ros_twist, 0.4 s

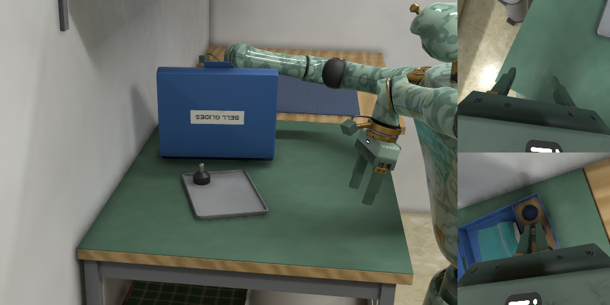R 713 -556 74, 54 -16 -82, -29 -96 0, 9. L 426 170 133, 25 2 -97, 7 -100 0, 70. Base. Camera 853 1474 747, -10 -92 -37, -99 11 2

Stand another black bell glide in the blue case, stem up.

right_twist: {linear: {x: 0.000, y: -0.004, z: -0.038}, angular: {x: 0.00, y: 0.00, z: 0.00}}
right_gripper: {position: 0.000}
left_twist: {linear: {x: 0.000, y: 0.000, z: 0.000}, angular: {x: 0.00, y: 0.00, z: 0.00}}
left_gripper: {position: 0.070}
cmd_vel: {linear: {x: 0.000, y: 0.000}, angular: {z: 0.000}}
